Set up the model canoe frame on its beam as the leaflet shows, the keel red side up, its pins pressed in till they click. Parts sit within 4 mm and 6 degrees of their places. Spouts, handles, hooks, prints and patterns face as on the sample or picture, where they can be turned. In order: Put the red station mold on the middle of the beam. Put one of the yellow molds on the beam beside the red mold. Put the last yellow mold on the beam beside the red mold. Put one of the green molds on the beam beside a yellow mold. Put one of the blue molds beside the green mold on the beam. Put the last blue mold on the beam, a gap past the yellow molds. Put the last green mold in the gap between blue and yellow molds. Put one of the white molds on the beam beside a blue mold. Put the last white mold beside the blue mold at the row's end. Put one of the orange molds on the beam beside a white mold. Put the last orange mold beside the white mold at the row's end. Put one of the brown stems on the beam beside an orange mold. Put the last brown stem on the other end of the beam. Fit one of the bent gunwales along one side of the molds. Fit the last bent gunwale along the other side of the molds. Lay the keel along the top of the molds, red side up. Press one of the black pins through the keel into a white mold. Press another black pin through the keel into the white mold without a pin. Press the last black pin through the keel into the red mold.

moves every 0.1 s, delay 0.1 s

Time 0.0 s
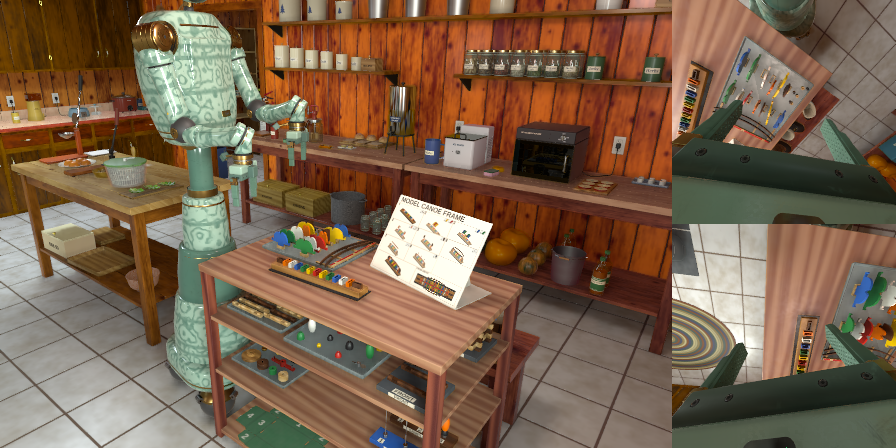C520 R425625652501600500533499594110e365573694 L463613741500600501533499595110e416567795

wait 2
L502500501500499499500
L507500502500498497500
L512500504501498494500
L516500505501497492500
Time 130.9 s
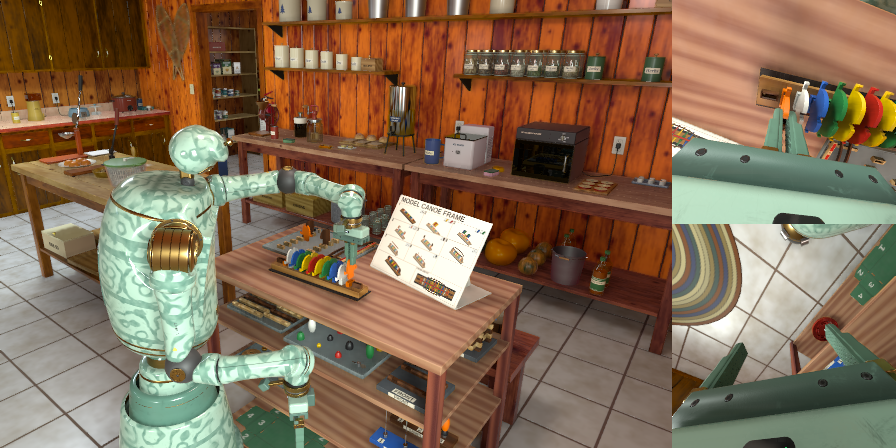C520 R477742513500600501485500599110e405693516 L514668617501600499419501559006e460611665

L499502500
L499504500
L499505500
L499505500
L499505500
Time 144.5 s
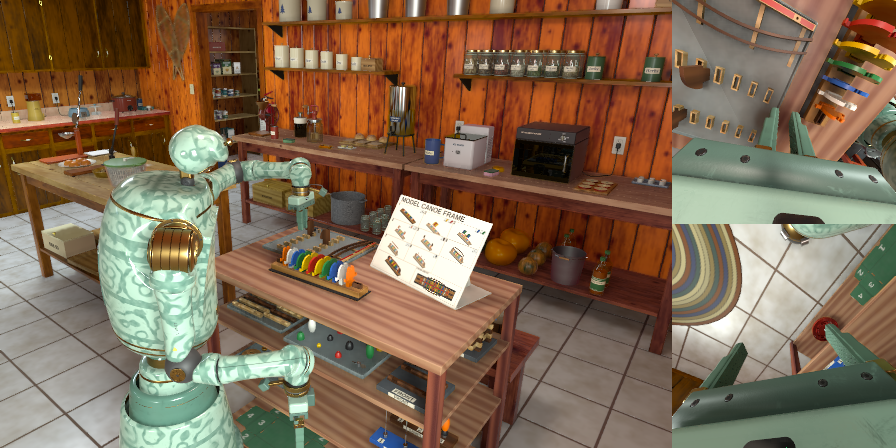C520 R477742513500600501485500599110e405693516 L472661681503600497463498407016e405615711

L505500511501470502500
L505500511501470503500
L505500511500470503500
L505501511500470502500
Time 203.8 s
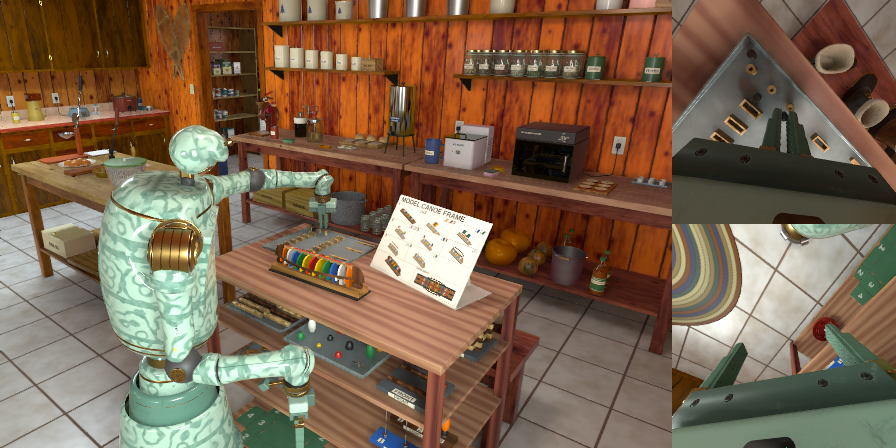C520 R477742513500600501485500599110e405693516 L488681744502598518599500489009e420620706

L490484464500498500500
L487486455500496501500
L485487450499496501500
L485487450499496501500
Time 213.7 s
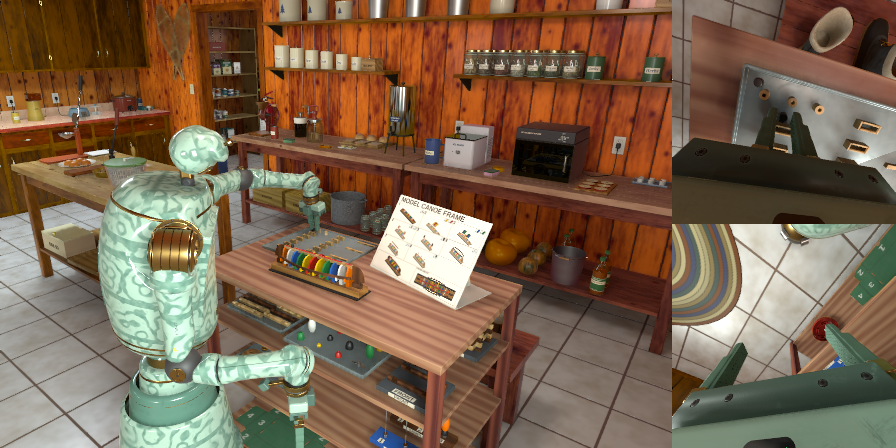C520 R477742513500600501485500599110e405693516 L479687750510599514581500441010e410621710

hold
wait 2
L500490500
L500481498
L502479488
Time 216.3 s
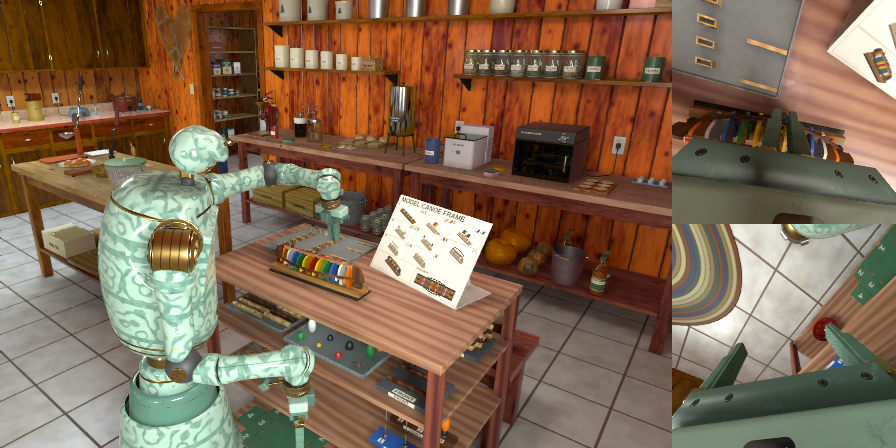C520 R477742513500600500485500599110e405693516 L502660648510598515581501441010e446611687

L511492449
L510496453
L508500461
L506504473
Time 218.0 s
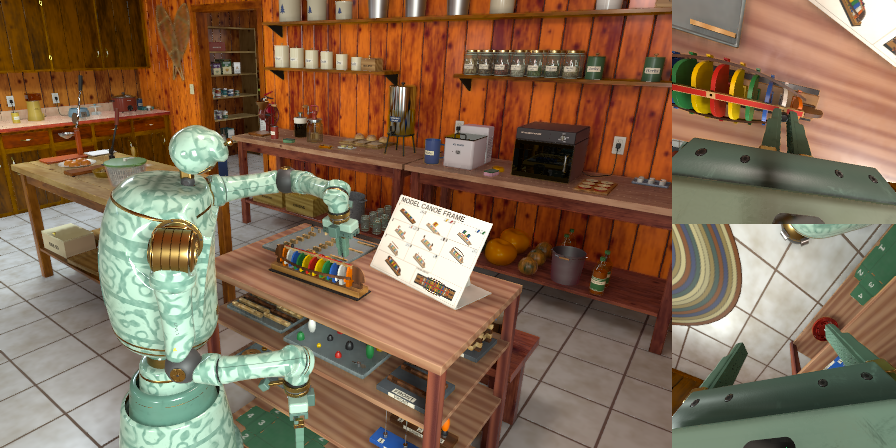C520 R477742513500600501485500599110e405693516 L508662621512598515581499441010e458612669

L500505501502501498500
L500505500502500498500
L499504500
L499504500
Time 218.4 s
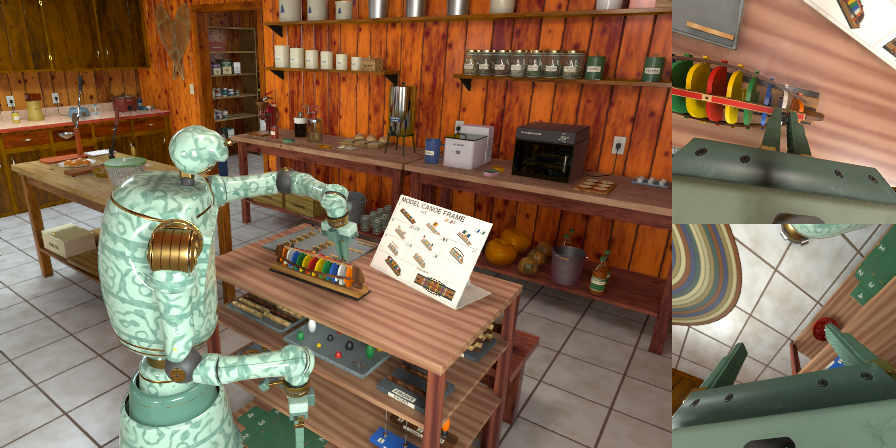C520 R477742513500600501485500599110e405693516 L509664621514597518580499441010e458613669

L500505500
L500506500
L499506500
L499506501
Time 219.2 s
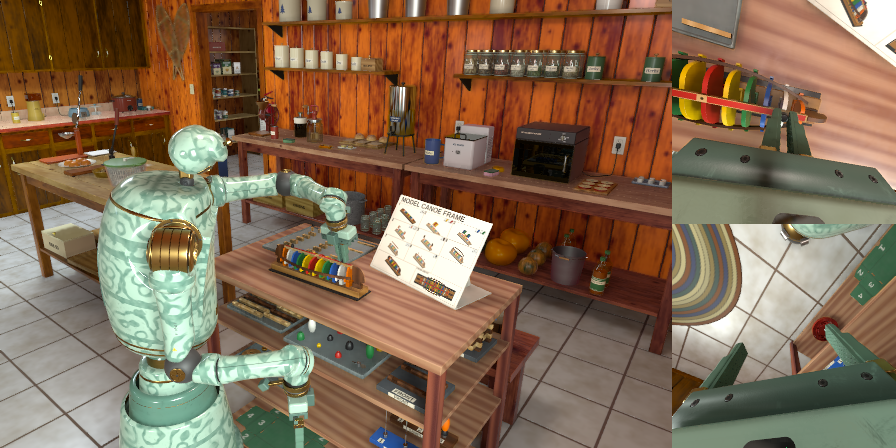C520 R477742513500600501485500599110e405693516 L508667621515597518580498441010e458615670

L499512502
L499514502
L500517502
L500519502
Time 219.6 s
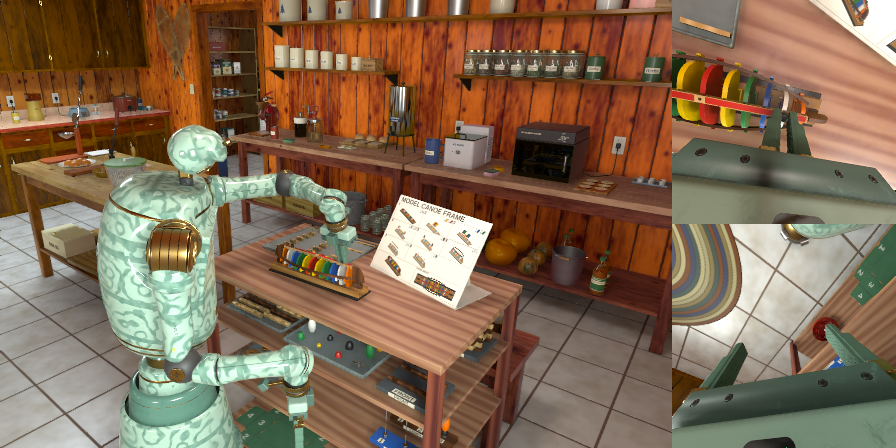C520 R477742512501600501485499599110e405693516 L508667621516597518580498441010e458615670

L501501501500500501500
L500501501
hold
hold
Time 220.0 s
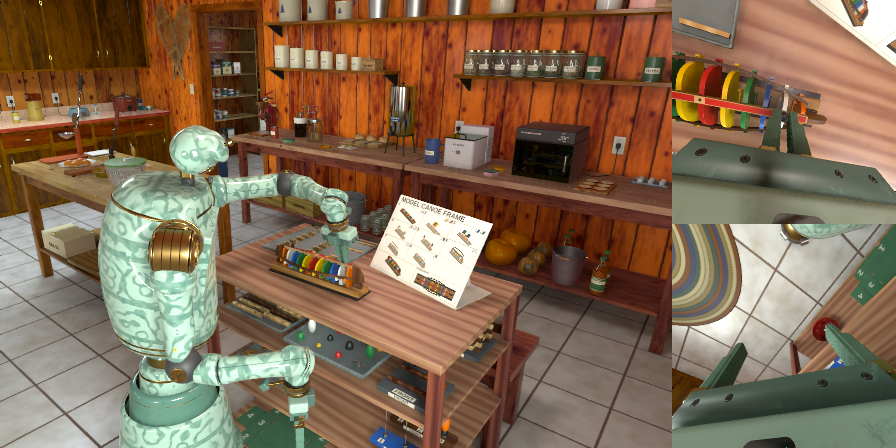C520 R477743513500600501485499599110e405693516 L509667621515597518580498441010e458615670

hold
hold
L499501500500500501500
hold
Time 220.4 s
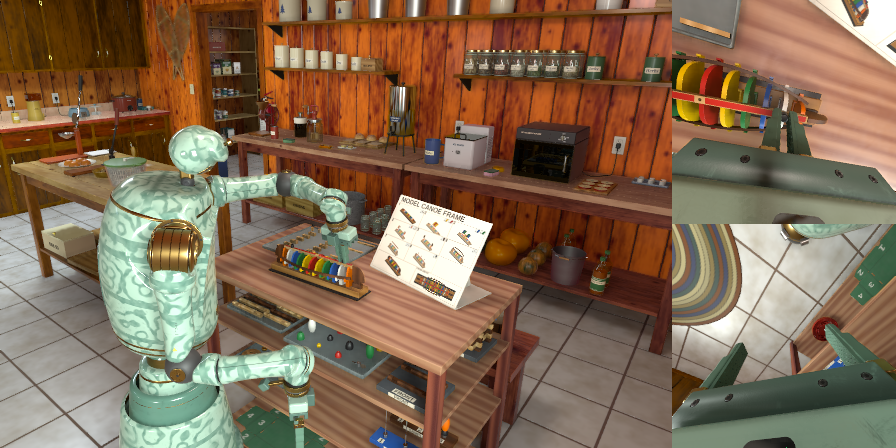C520 R477742513500600501485500599110e405693516 L509667621515597518580498441010e458615670

hold
hold
L500500500
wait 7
L500500500500500500510
hold
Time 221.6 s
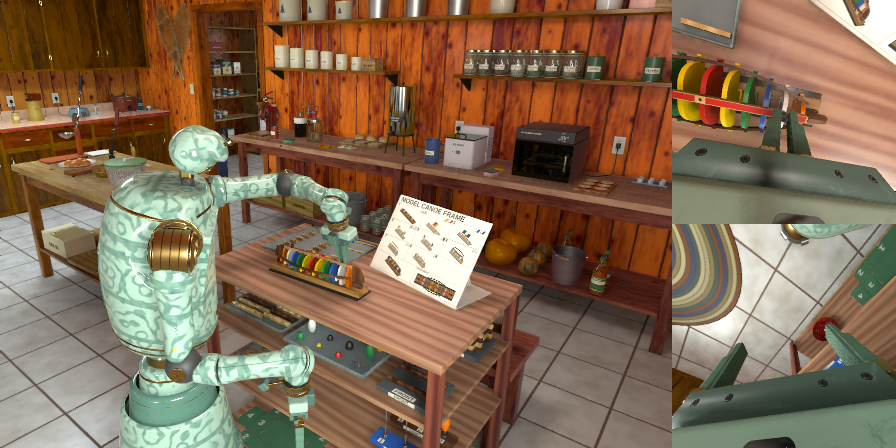C520 R477742513500600501485500599110e405693516 L509667621515597518580499441010e458615669

hold
L499499500
hold
L499493502
L498486505
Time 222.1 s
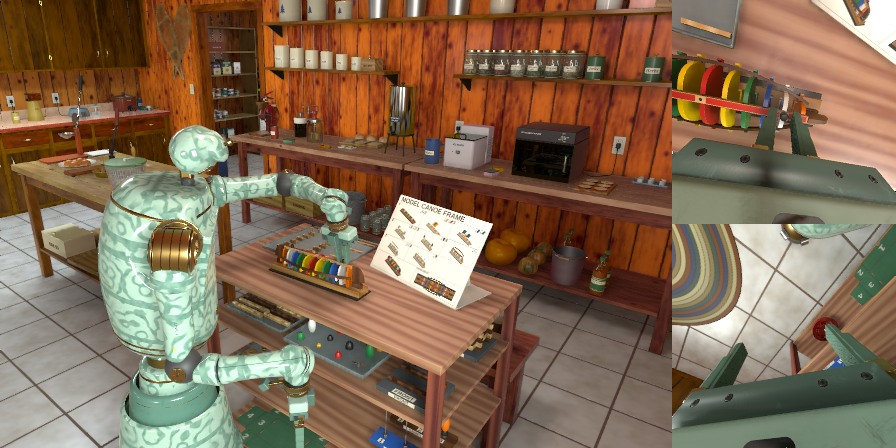C520 R477742513500600501485500599110e405693516 L509667621514597518580499441020e458614670

L495486517
L492490532
L490496545
L488502552501500500500
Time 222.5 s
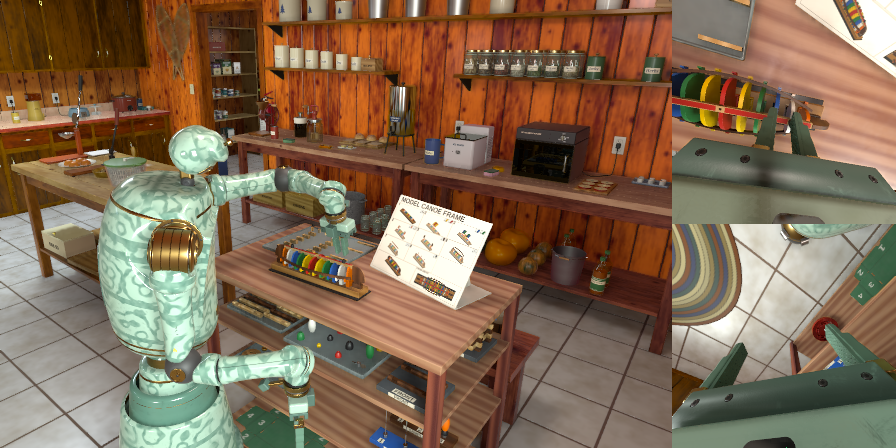C520 R477742513500600501485499599110e405693516 L506662631515597518580498441020e452611680

L487505555
L487505555502500500500
L488505554502500499500
L488506554
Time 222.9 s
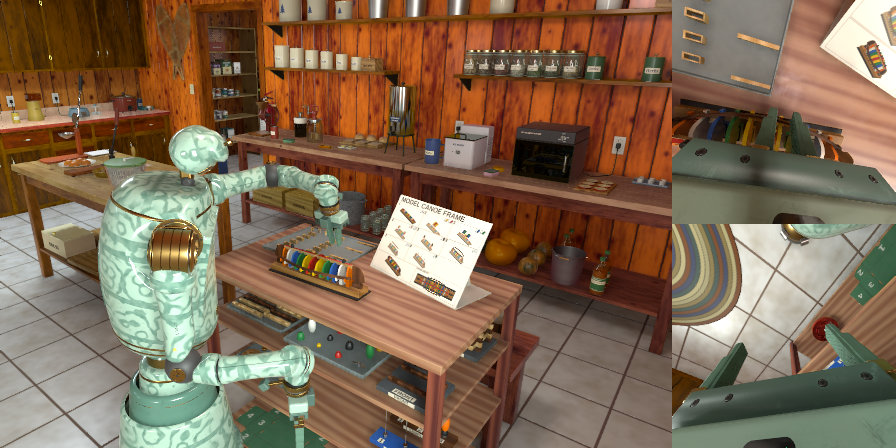C520 R477742513500600501485499599110e405693516 L502664652515597519580499440020e442612692

L488507554502499500500
L488506555502499499500
L488506554502500499500
L487506554
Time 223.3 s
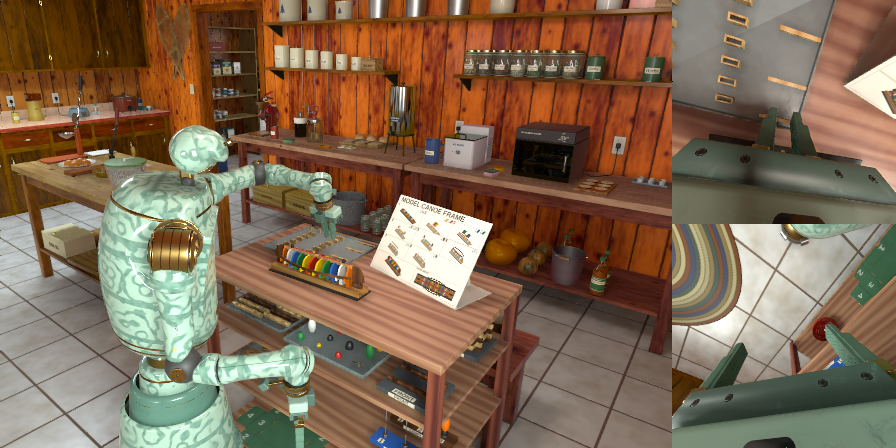C520 R477742513500600501485499599110e405693516 L496667679517596522581499441020e423614705

L488507554502500499500
L488507555
L488506555502500499500
L488506554
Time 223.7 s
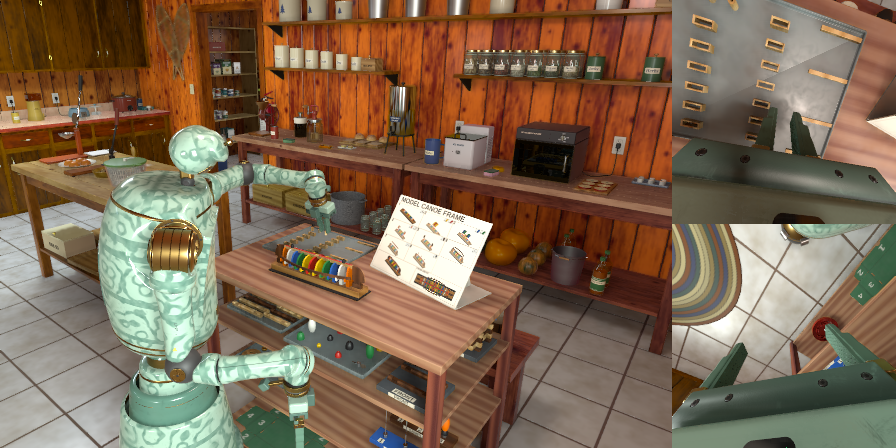C520 R477742513500600501485499599110e405693516 L490670703518596523581500441020e410616710

L488506553502500499500
L488506554
L488506555502499499500
L488505554
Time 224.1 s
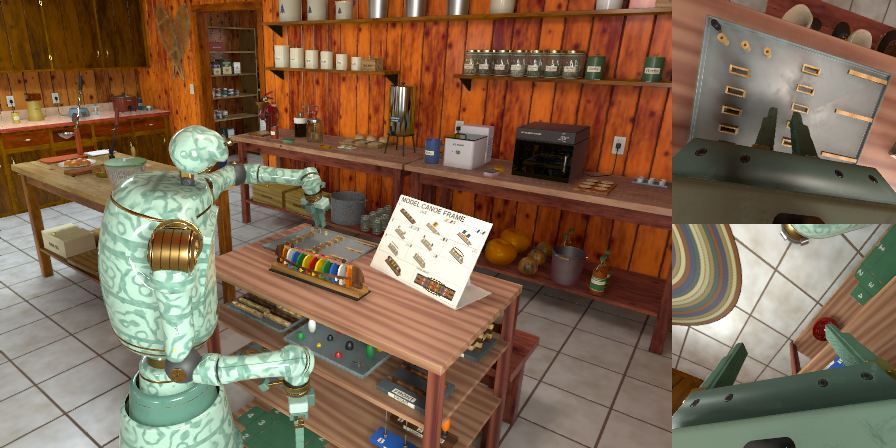C520 R477742513500600501485499599110e405693516 L485673727519595525581500441020e402617712

L488505554502500499500
L488505554
L489505550501500499500
L491506546
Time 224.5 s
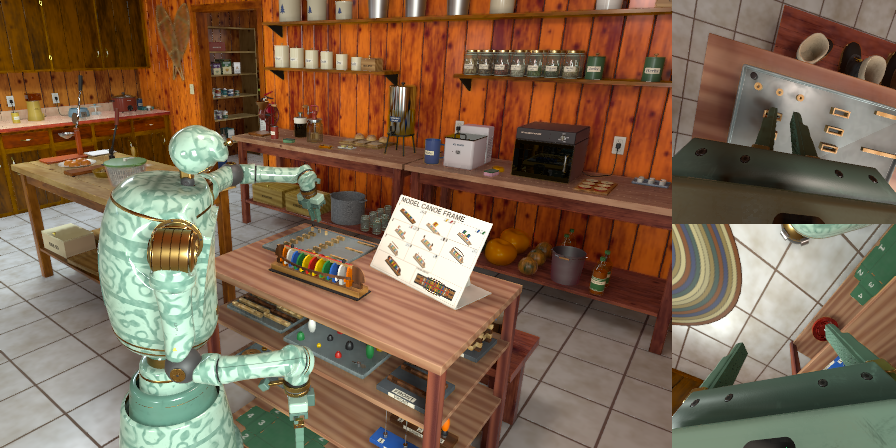C520 R477742513500600501485500599110e405693516 L480676750519594527581500441020e401618712

L493508534
L496510521
L498509510
L499507502
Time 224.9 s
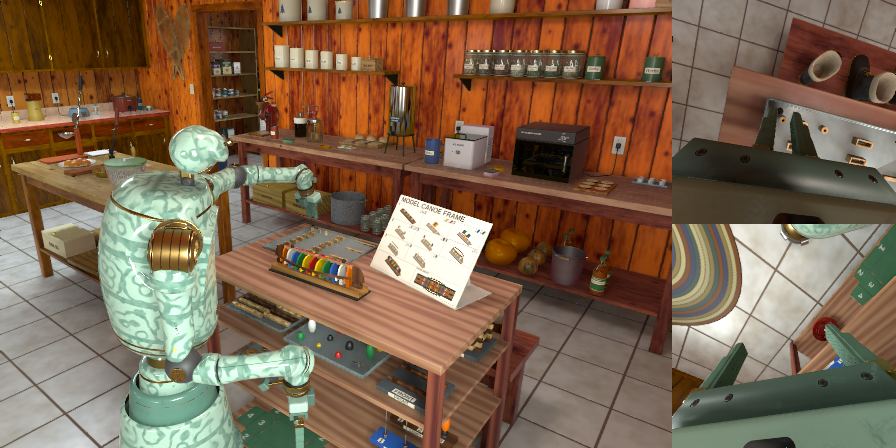C520 R477742513500600501485500599110e405693516 L477679763520594527581500441020e404619711

L501503500
L501502499
L500501499
hold
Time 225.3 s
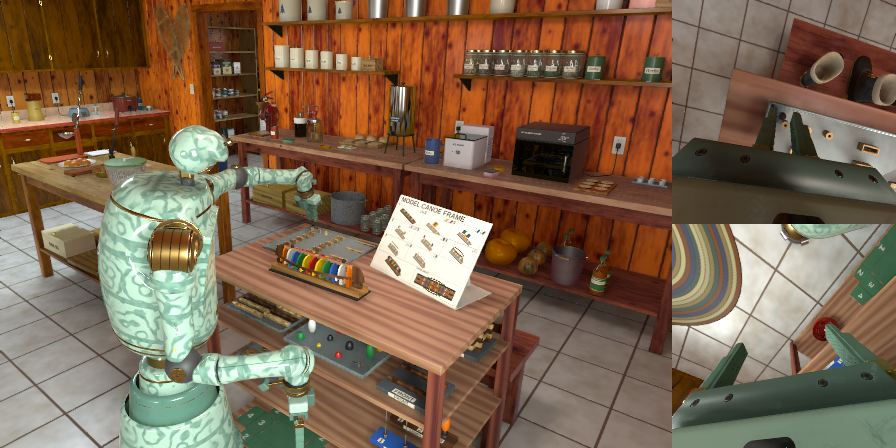C520 R477742513500600501485500599110e405693516 L477682764520594528581500441020e405620711

hold
hold
L500506499
L499511499
L499511500
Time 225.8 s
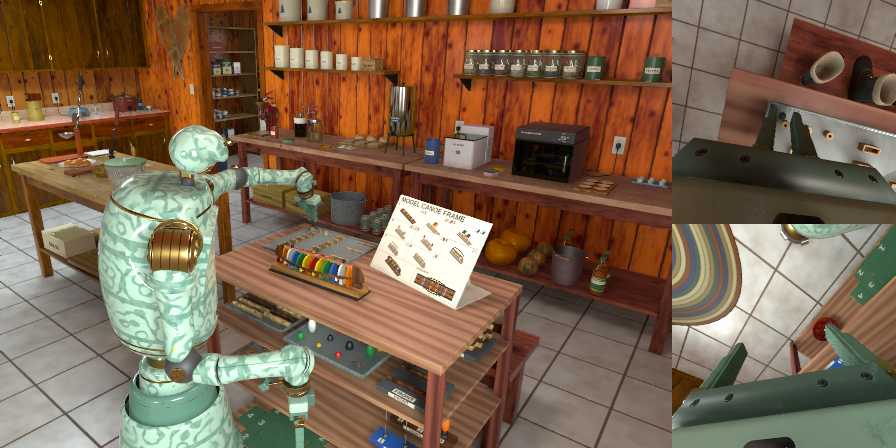C520 R477742513500600501485500599110e405693516 L477683764520594528581500441020e405621711

L499508500
L500505500
L500502499e501497500
hold
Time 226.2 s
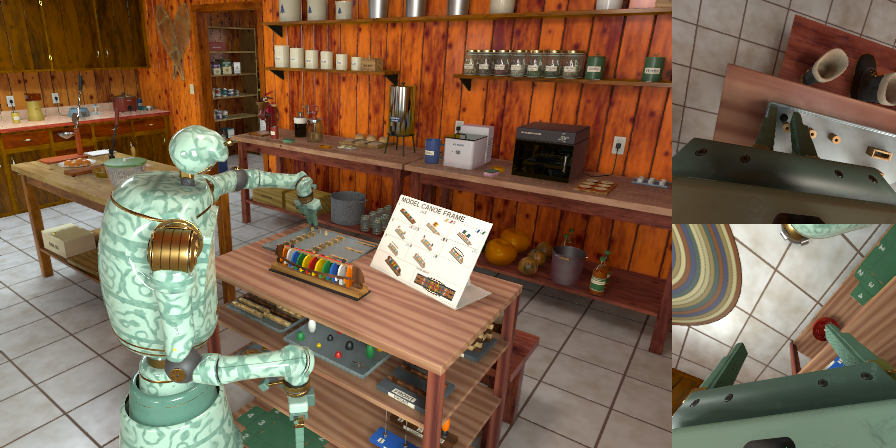C520 R477742513500600501485500599110e405693516 L477687764520594528581500441020e406622711

L499499500
hold
L499500500500500500480
hold
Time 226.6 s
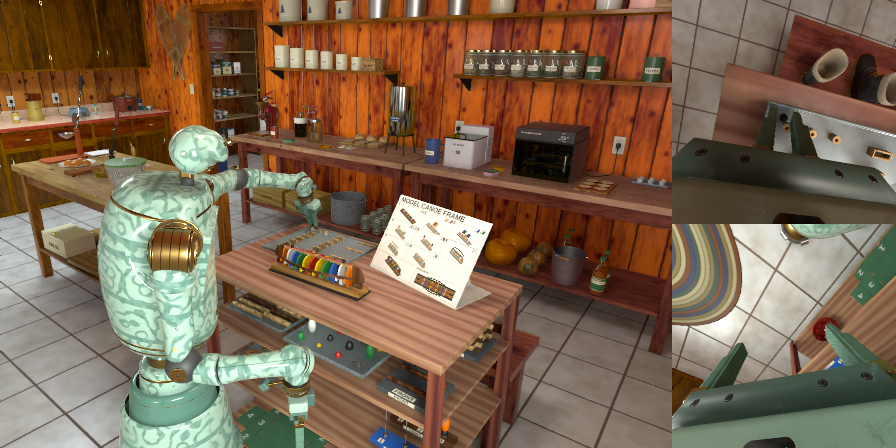C520 R477742513500600500485500599110e405693516 L477687764520594528581500441020e406621711

hold
hold
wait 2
L500489500
L500480498
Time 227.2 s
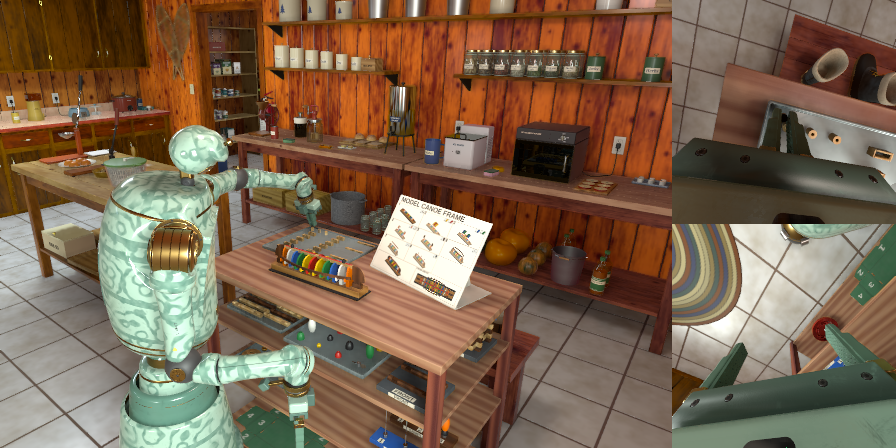C520 R477742513500600501485500599110e405693516 L477687764520594528581500441009e405621711

L500478487
L502482474500501500500
L503486461500504500500
L503489450500507500500
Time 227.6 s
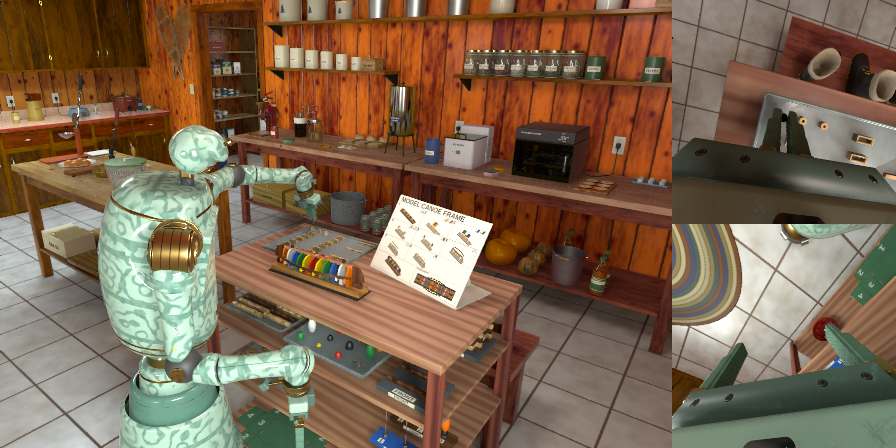C520 R477742513500600501485500599110e405693516 L477679758520594528581500441009e401618712

L504490445500509500500
L504490444499511500500
L504490445499512500500
L504490445499512500500
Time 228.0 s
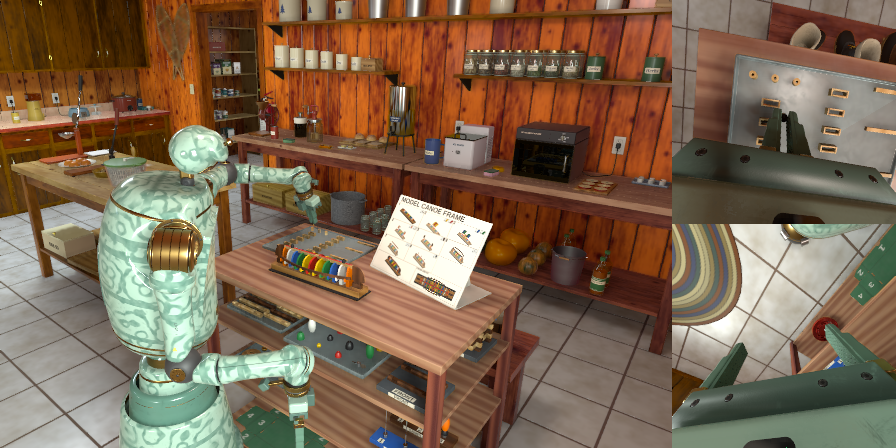C520 R477742513500600501485500599110e405693516 L479674733525594525571500429009e393617713

L504489444499512500500
L504489444499512500500
L504489445499512500500
L505488445500512501500
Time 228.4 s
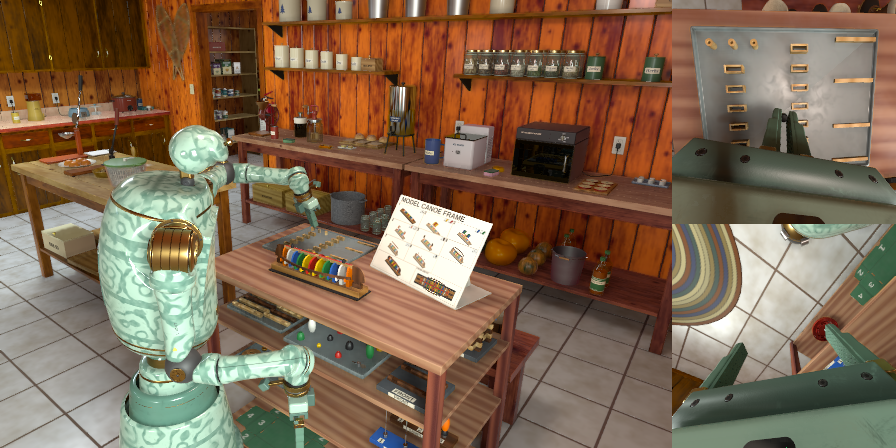C520 R477742513500600500485500599110e405693516 L481670712528594521559500419009e394616713

L505487445500512501500e519495498
L504488445499511500500
L504488444499512500500
L504489445499512500500
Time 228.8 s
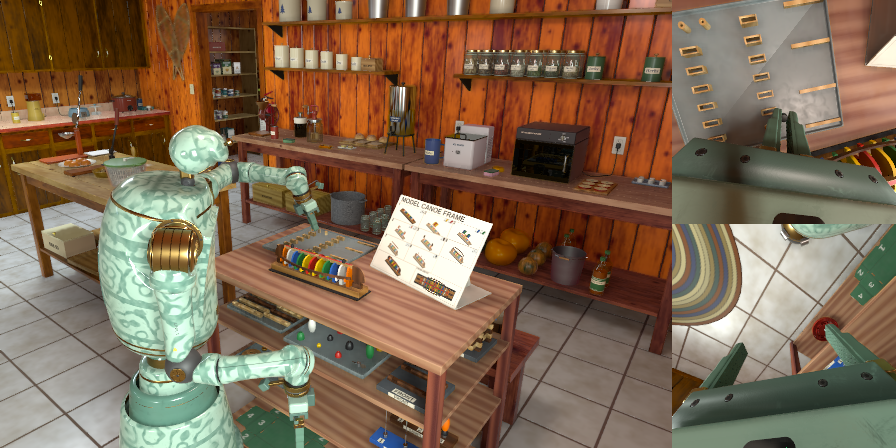C520 R477742513500600500485500599110e405693516 L483664685532594515542500409009e404615711

L504490445500512500500
L504490445500512500500
L504490445500511500500e537493486
L503491445499510500500e538493483
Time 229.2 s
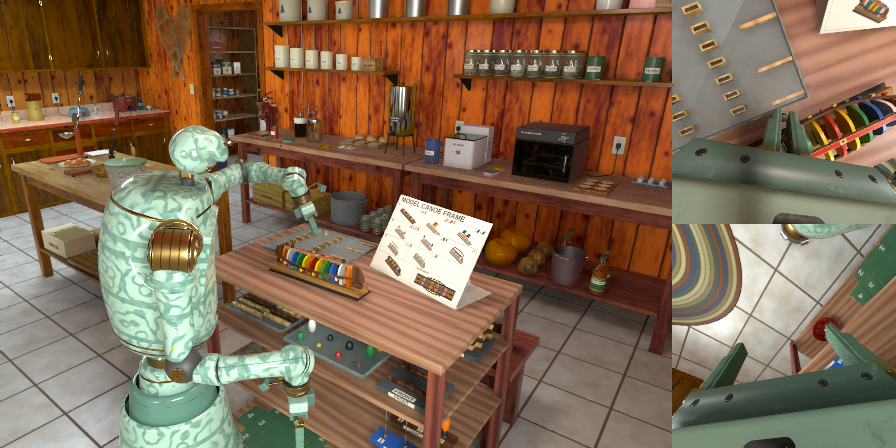C520 R477742513500600500485500599110e405693516 L485660664534594510527501404009e415614708

L503495449499508500500e537494480
L503499457499505500500
L502503469
L501507481500501500500
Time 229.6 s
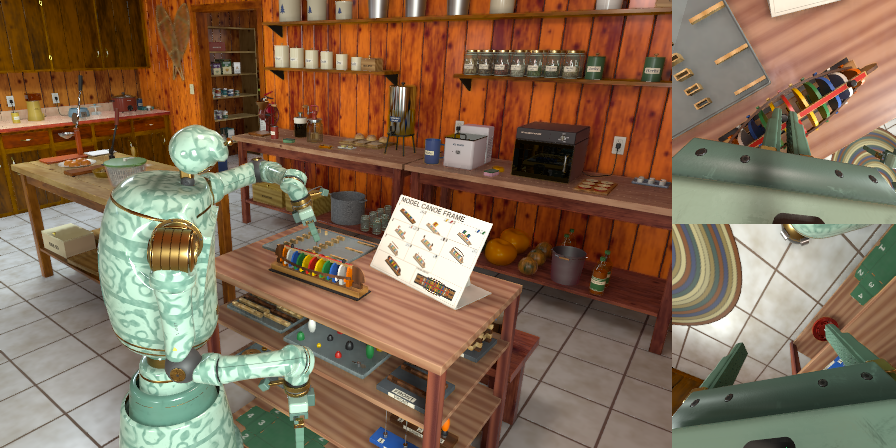C520 R477742513500600500485500599110e405693516 L486658642534594506516501401009e430611700

L500507491
L500505498
L499504500
hold
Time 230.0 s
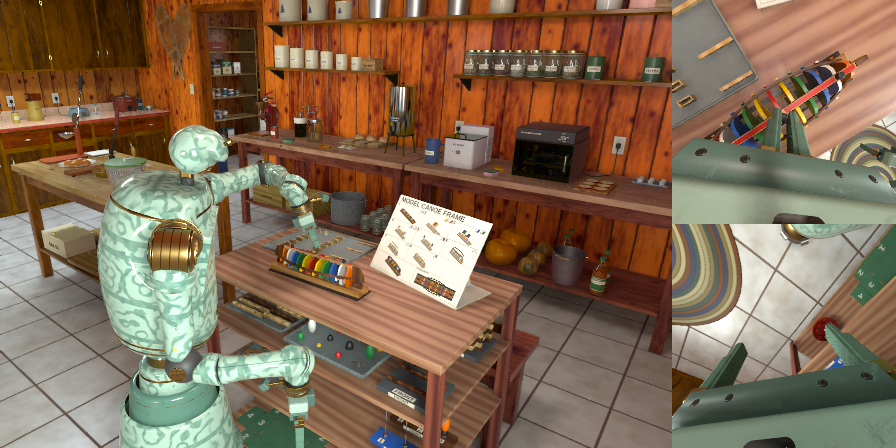C520 R477742513500600501485500599110e405693516 L487661637534594506515501401009e435612698

hold
hold
L500501501
L500503502
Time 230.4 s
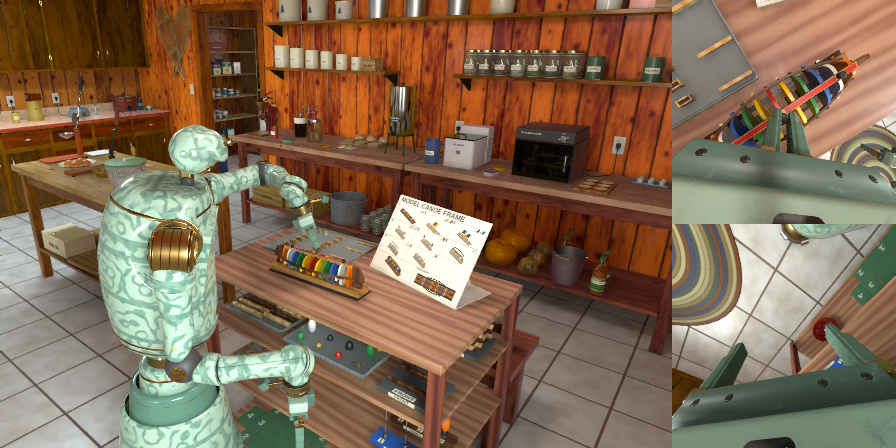C520 R477742513500600501485500599110e405693516 L486661637534594506515500401009e435612698

L500505501499500499500
L500505500
L500505500500499499500
L500505500
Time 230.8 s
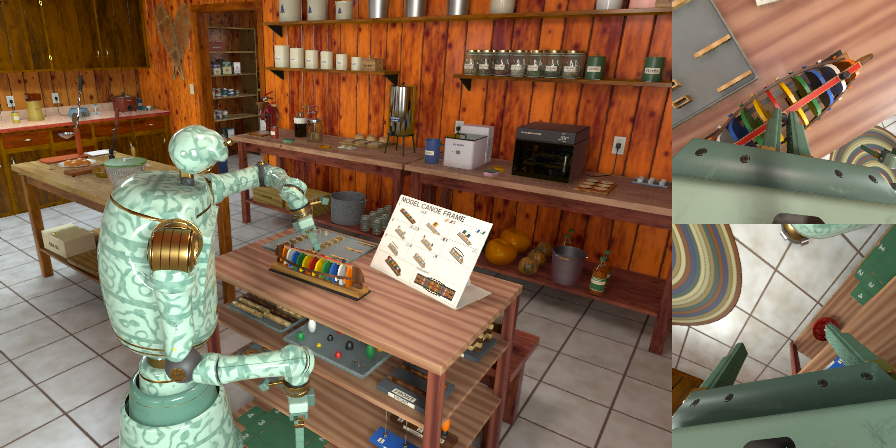C520 R477742513500600501485500599110e405693516 L487664637535593505516500401009e434614698

L499505500500500500500
L499505500
L499507500
L500508500
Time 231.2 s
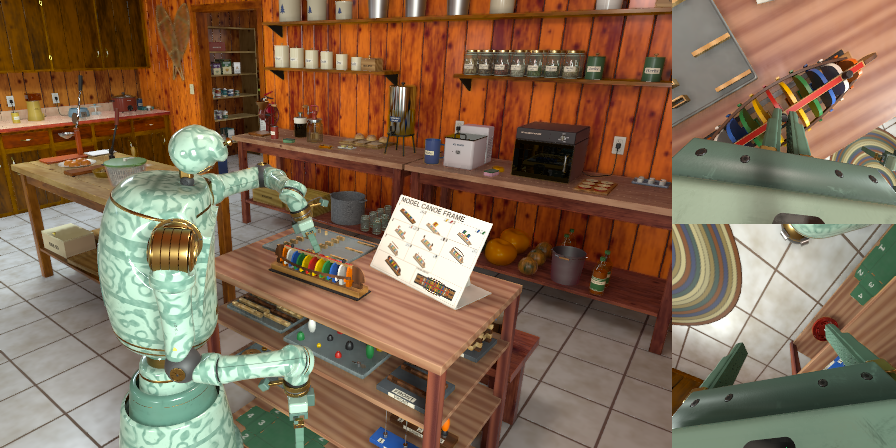C520 R477742513500600501485500599110e405693516 L487666637536593505516500401009e434615698

R500500500 L499508501
L499510501
L499511501
L500511501
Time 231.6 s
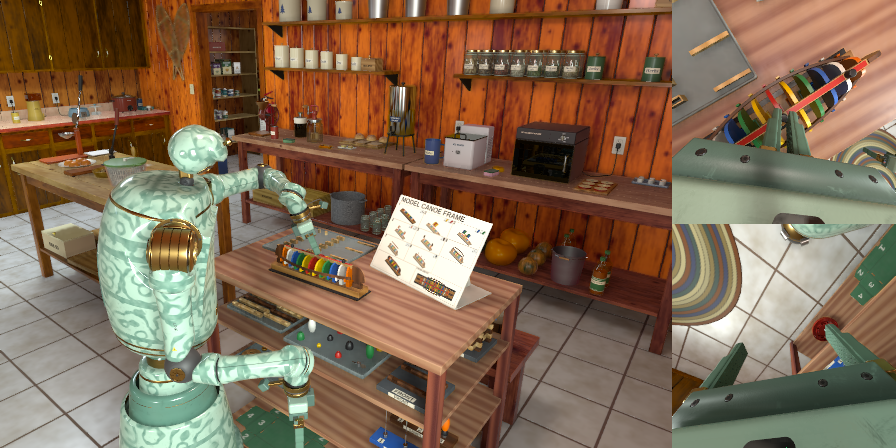C520 R477743513500600501485499599110e405693516 L487667637537593505516499401009e434616698

L499512502
L499515502
L499517502
L501501501500500500500
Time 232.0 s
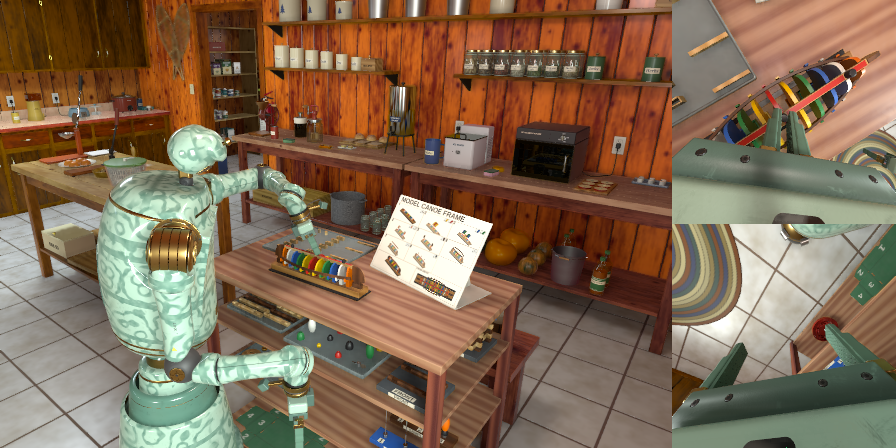C520 R477742512501600501485499599110e405693516 L487667637538592505515499401009e433617699

L500501501500500502500
hold
hold
hold
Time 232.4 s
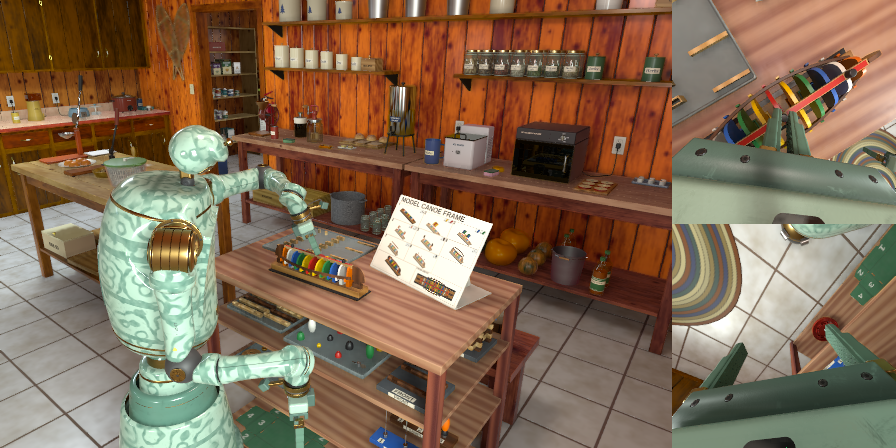C520 R477743513500600501485500599110e405693516 L487667637537593505515499401009e433616698

hold
L499501501500500501500
hold
hold
L500500500
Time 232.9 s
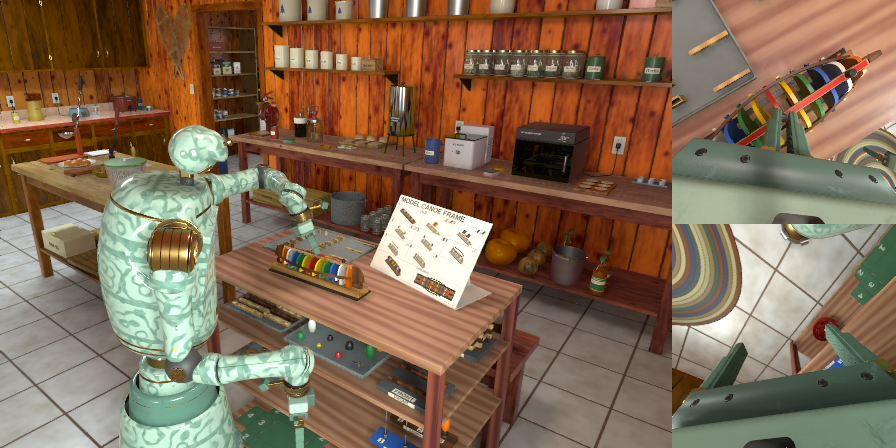C520 R477743513500600501485500599110e405693516 L487667637536593505515499401009e433616699

hold
hold
L500502500
L500503500
hold
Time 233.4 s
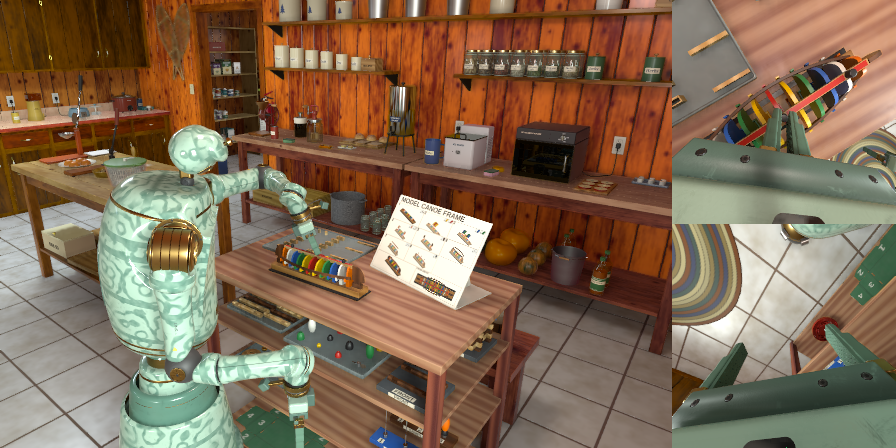C520 R477743513500600501485500599110e405693516 L487667637536593505515499401009e434616698

L499503501
hold
hold
L500500500500500500500
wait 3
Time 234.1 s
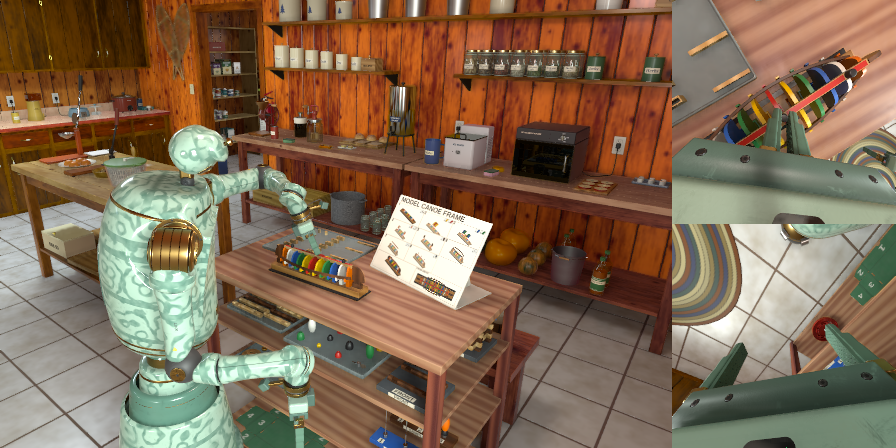C520 R477743513500600501485499599110e405693516 L487667637536593505515499401009e433616698

L500500500500500500511
hold
hold
hold
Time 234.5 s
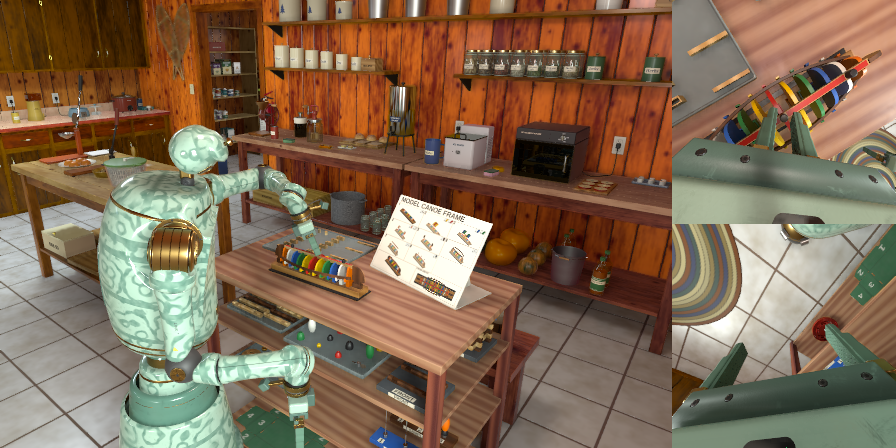C520 R477743513500600501485500599110e405693516 L487667637536593505515499401020e433616698

L499499500
L499491500
L499481500500499501500
L496468495
L493457488500500500540
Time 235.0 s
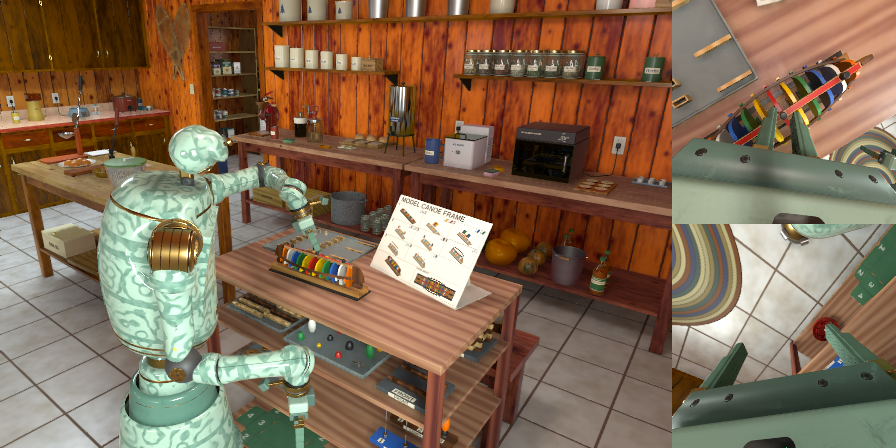C520 R477743513500600500485500599110e405693516 L486659637535593505516499401020e434612698

L487457477500501500540
L481464466500500500539
L479475461
L479483461
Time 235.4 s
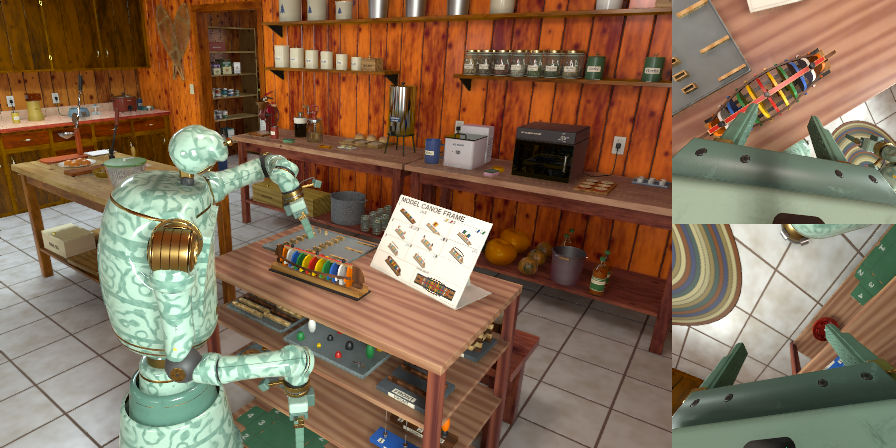C520 R477743513500600500485500599110e405693516 L479644623536593505516499401070e442602690

L482489469
L488494479
L494497489
hold
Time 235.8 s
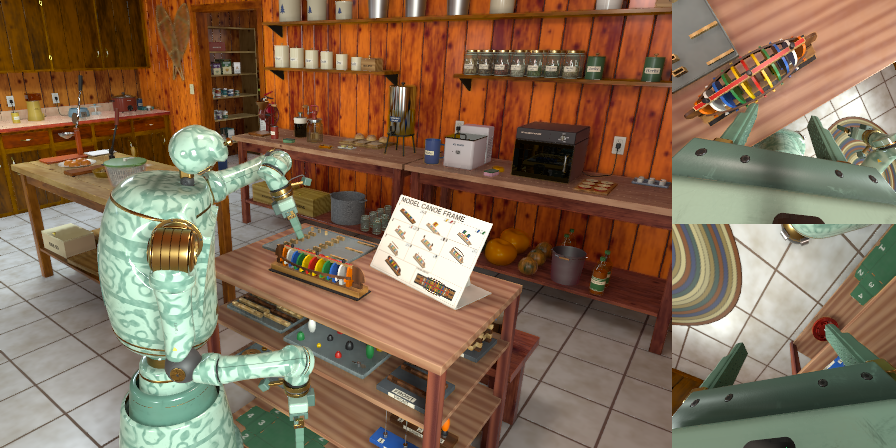C520 R477743513500600501485500599110e405693516 L473640613536593505516499401070e448598682

hold
L499500500
hold
hold
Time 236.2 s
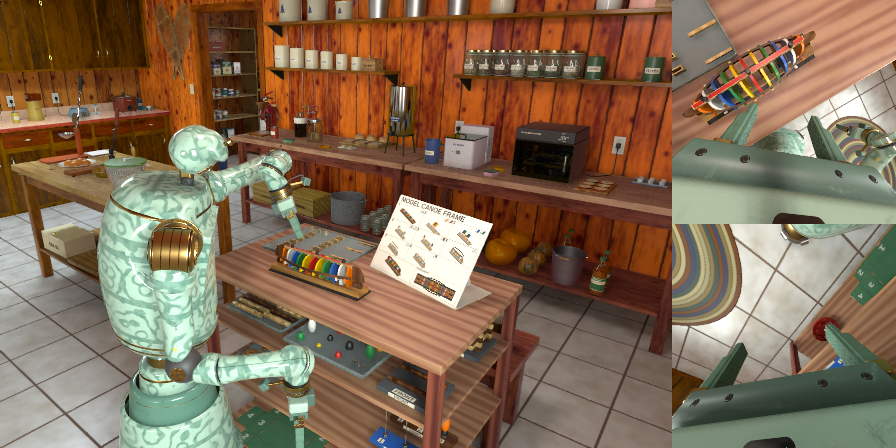C520 R477743513500600501485500599110e405693516 L473640613536593505516499401070e448598682

hold
hold
hold
hold
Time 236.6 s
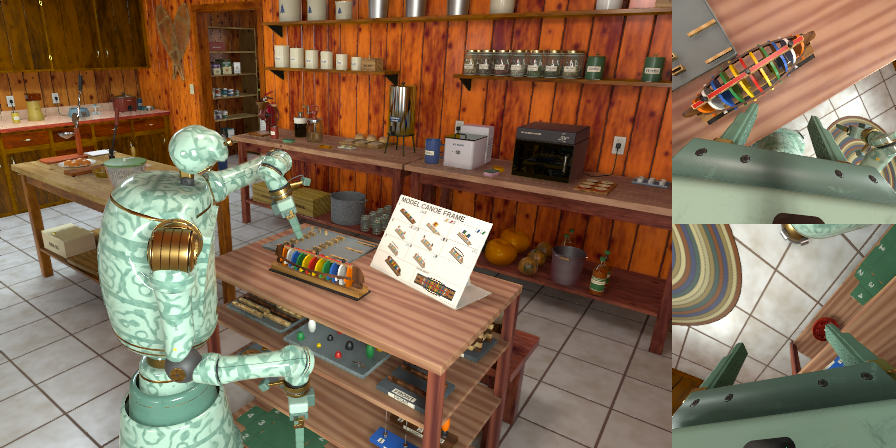C520 R477743513500600501485500599110e405693516 L473640613536593505516499401070e448598682

done
